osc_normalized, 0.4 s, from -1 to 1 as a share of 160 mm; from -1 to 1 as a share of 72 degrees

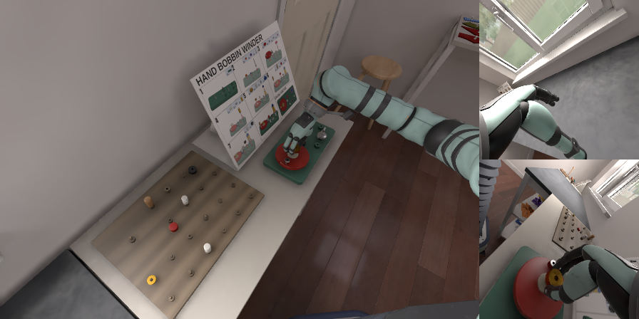R 186 -580 71, 0 0 -100, 83 56 0, 24, tips 13 21 104, 20 58 105, 5 58 105. L 537 159 318, 0 0 -100, -100 0 0, 81, tips 13 10 103, 18 -89 104, 3 -90 105. Base. Camera 402 -136 612, -7 -60 -79, -100 8 3

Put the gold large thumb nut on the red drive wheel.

[-0.004, -0.003, -0.029, 0.004, 0.001, -0.163, 0.77, 0.000, 0.000, 0.000, 0.000, 0.000, 0.000, 0.000, 0.000, 0.000, 0.000, 0.000, 0.000, 0.000, 0.000, 0.000, -1.00, 0.000, 0.000, 0.000, 0.000, 0.000, 0.000, 0.000, 0.000, 0.000, 0.000, 0.000, 0.000]
